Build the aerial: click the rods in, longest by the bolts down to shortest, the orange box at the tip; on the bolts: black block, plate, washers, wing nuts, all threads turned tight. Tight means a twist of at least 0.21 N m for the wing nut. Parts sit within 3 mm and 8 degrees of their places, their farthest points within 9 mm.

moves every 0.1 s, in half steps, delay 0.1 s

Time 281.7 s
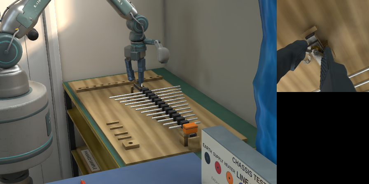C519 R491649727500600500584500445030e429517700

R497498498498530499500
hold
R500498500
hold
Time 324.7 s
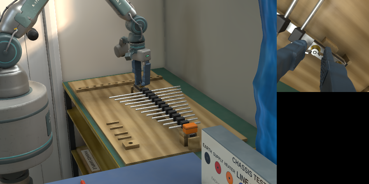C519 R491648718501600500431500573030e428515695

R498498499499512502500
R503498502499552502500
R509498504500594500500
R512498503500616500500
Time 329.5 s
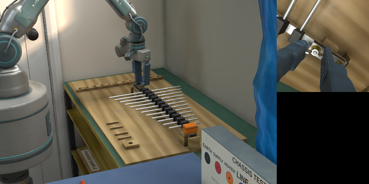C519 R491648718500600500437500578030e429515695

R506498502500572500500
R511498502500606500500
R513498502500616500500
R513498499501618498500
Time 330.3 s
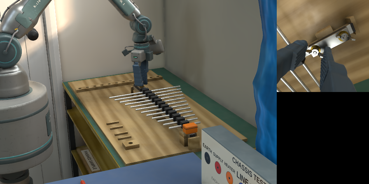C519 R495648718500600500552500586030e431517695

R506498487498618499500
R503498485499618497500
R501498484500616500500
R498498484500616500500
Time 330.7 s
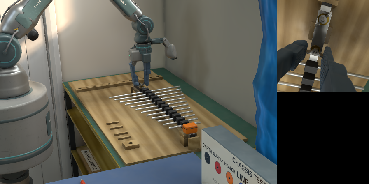C519 R497648716500600500598500521030e432518694

R496498485500616500500
R491498484498618499500
R489498488500616500500
R489498491500588500500
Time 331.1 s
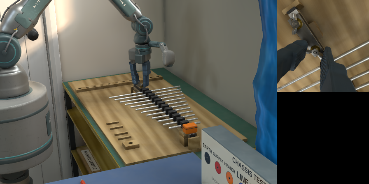C519 R496648713501600501582500443030e432517692

R493498496500544500500
R497498498499512502500
hold
hold
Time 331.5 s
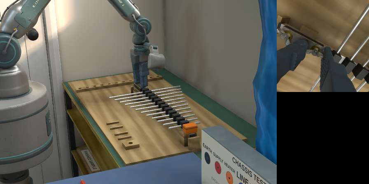C519 R495648712500600501554500416030e431516692

R498498499498500499510
R498498499498500499507
R498498499500500500500
hold
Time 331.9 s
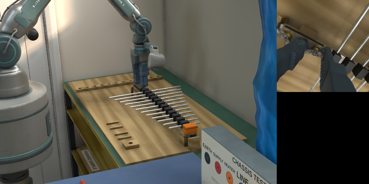C519 R495648712501600500554500416037e431516692

R500498500500490500500
R505496503500452500500
R509496508500410500500
R509498511500388500500
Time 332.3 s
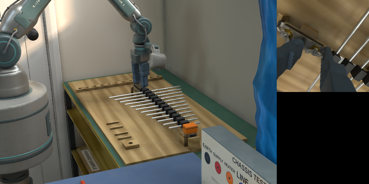C519 R495648712500600500563500423037e431517692

R506498513500384500500
R500498514500384500500
R499496516501386498500
R496496514501386498500
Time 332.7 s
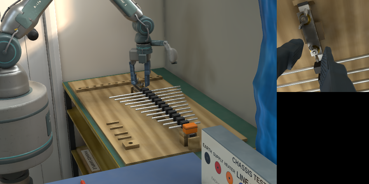C519 R497648715500600500600500491037e432518694

R494496513500386500500
R489498512500384500500
R488498511500384500500
R484498509500384500500
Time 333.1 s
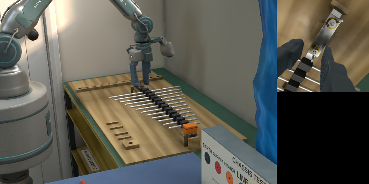C519 R496648718500600500576500565037e432518695

R484496506500386500500
R483498501500386500500
R482498498500386500500
R483498493500384500500
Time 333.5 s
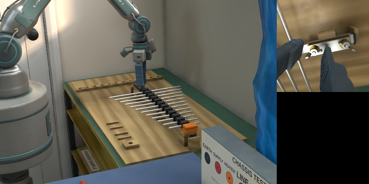C519 R493648719501600500507500600037e430517696

R486498493499394502484
R493498493499434502500
hold
R498498496500498500500
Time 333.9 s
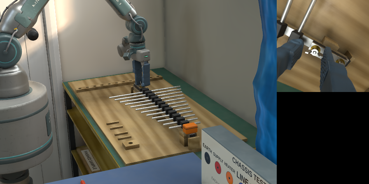C519 R491648719501600500442500581034e429515695

hold
R497498498500500500500
R498498499500510500500
R504498501500550500500
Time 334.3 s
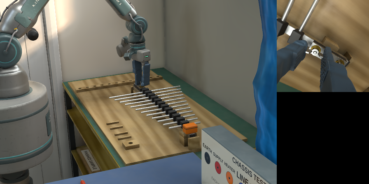C519 R491648718501600500441500581030e429515695

R508498503500590500500
R512498501500612500500
R513498499500616500500
R512498496501616498500
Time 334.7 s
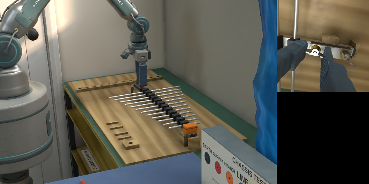C519 R492648719500600500477500597030e430516696

R512498493501616498500
R510498492501616498500
R509498489500616500500
R506498487500616500500
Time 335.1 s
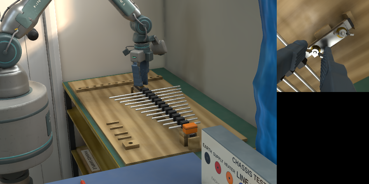C519 R495648718500600501562499578030e431517695

R504498486500616500500
R500498486498616499500
R498498484498614499500
R496498485500614500500
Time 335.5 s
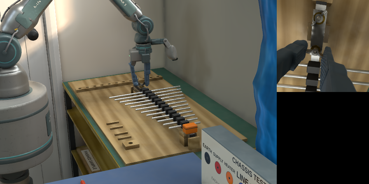C519 R497648716500600501598500519030e432518694

R493498486500616500500
R492498487500616500500
R491498489500606500500
R493498493500566500500
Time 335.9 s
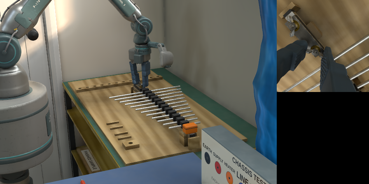C519 R496648713500600501576500435030e431517692

hold
hold
R498498499500500500510
R498498499500500500507
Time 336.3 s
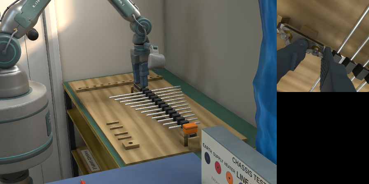C519 R495648712500600501554500416030e431516692

hold
hold
hold
R502496501498472499500
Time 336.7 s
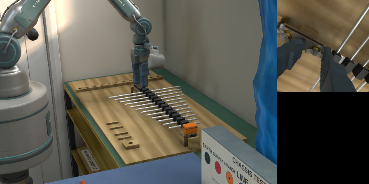C519 R495648712500600501554500416037e431516692

R507496504498430499500
R509498508500398500500
R508498513500388500500
R504498515500386500500
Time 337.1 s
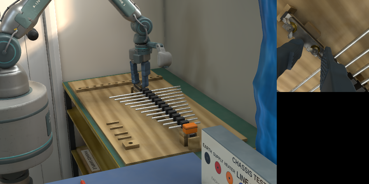C519 R496648713500600500582500443037e432517693

R499496516500386500500
R497498515500386500500
R496496514500386500500
R492498512500386500500
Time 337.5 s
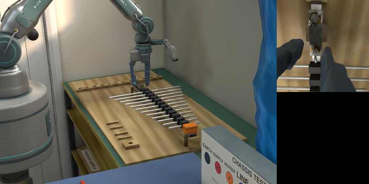C519 R497648716500600500598500519037e432518694

R489496512500386500500
R486498510500386500500
R486498507500386500500
R483498503500386500500
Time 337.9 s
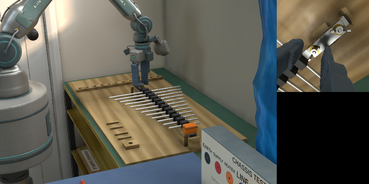C519 R495648719501600500555500583037e431518696

R483496501502386501500
R483496496502386501500
R484498492500386500484
R487500491500414500500
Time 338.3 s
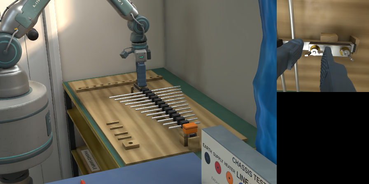C519 R492648719501600500479500598037e430516696

R492498494499456502500
hold
hold
hold
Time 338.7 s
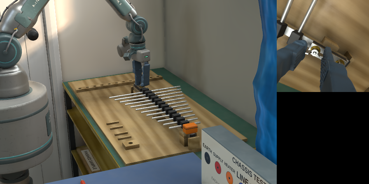C519 R491648718500600500443500582030e429516695

hold
R502496501498528499500
R508496503498570499500
R512498503498602499500
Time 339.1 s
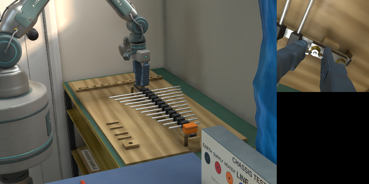C519 R491648719500600500454500589030e429516695

R513498502499612497500
R514498497499614497500
R513498494499614497500
R511498491500614500500
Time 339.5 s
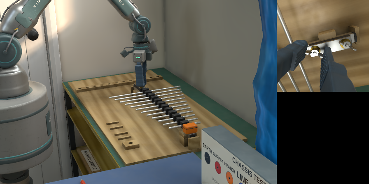C519 R494648719500600500529500596030e431517696

R509498489501614498500
R508498488501614498500
R506498487500614500500
R503498485500614500500
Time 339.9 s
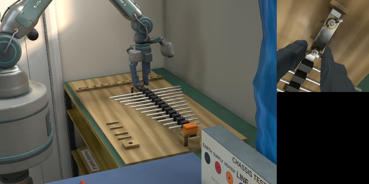C519 R496648717500600501589500546030e432518695

R501498484498614499500
R497498483498614499500
R494498484500614500500
R490498486500614500500
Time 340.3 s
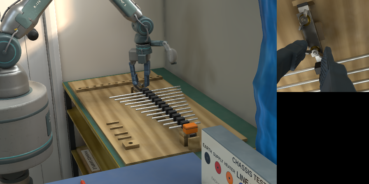C519 R497648714500600501595500469030e432518693

R489498488500614500500
R489498491499586502500
R493498496499544502500
hold
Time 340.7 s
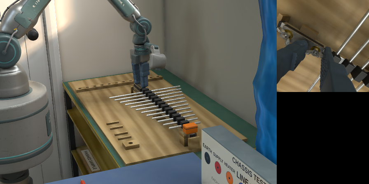C519 R495648712501600500555500417030e431516692

hold
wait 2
R498496499500500500510
R498496499500500500507
hold
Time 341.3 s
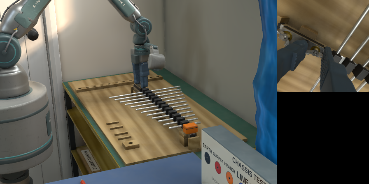C519 R495648712500600500554500416030e431516692

R497498501
R499498502500490500500
R504498505500450500500
R509498508500410500500
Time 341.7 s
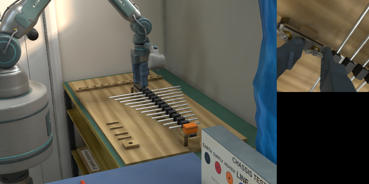C519 R495648712500600500555500417037e431516692

R509498511500386500500
R506498513500382500500
R500496514500382500500
R499496516501384498500
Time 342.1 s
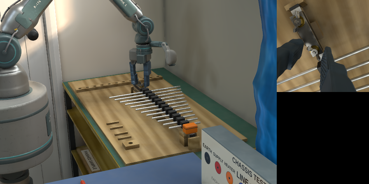C519 R497649714500600500596500472037e432518693

R497498515501384498500
R493498514500384500500
R489498512500382500500
R486496510500382500500
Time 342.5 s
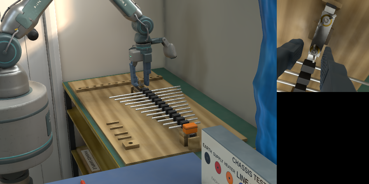C519 R497648717500600500586500550037e432518695

R484498506500384500500
R482498505500384500500
R483498501500384500500
R482496498500382500500
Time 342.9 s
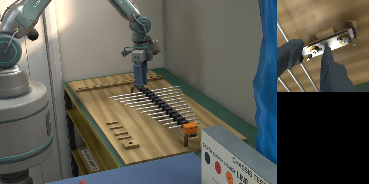C519 R494649719501600500523500597037e430517696

R484496495500382500500
R487498491499394502484
R493498493499434502500
R496498495499474502500
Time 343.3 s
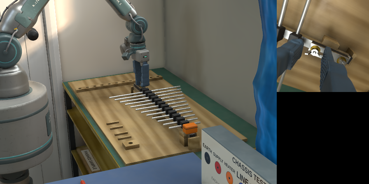C519 R491648719501600500446500584037e429516695

R498498496500496500500
hold
hold
R498498499500510500500
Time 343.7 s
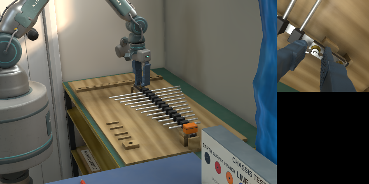C519 R491648718501600500437500577030e429515695

R503498502500550500500
R508498503500592500500
R511498502500614500500
R512498501501616498500
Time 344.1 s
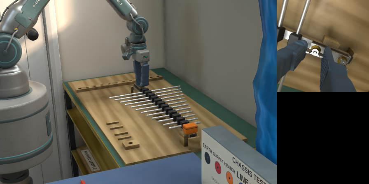C519 R492648719500600500464500593030e430516695

R511498498501618498500
R511498495500618500500
R510498492500618500500
R509498489498618499500
